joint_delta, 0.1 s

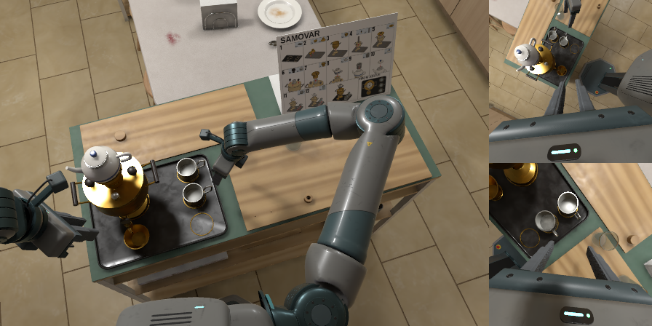R joints 100 44 -115 120 -100 60 34, 555 -180 137, 15 15 -98, 69 -72 0, 84. L joints 133 47 -82 133 -50 86 -144, 354 148 497, 14 -20 -97, -82 -58 0, 26. Torso joints 748. Base. Camera 52 -95 1294, 40 -12 -91, -29 -96 0

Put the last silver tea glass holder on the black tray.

R510591486496494500497500 B500500500
